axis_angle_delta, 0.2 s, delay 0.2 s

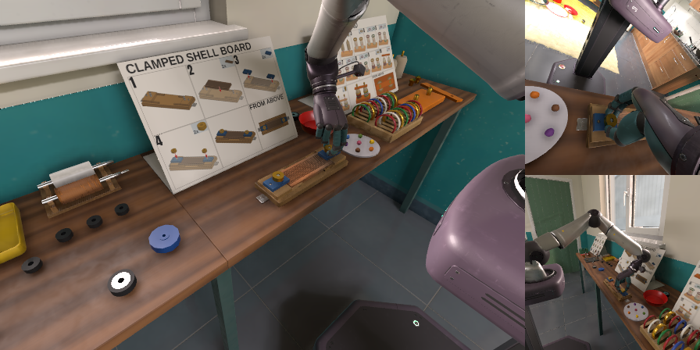R 470 -72 51, 0 0 -100, -89 45 0, 18, tips 12 30 123, 25 62 125, 7 65 125, -10 43 56, -22 42 51. Base. Camera 125 453 446, 59 -50 -64, -63 -77 2

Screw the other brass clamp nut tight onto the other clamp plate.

position: -0.1 0.1 0.0; rotation: 0.02 0.00 -1.00 21.5; gripper: 0.4; thumb: 1.2 1.8 -0.6; index: -0.3 -0.8 -0.3; middle: -0.1 -1.2 -0.5; ring: 0.0 0.0 0.0; little: 0.1 -0.1 0.1
base: 0.0 0.0 0.0
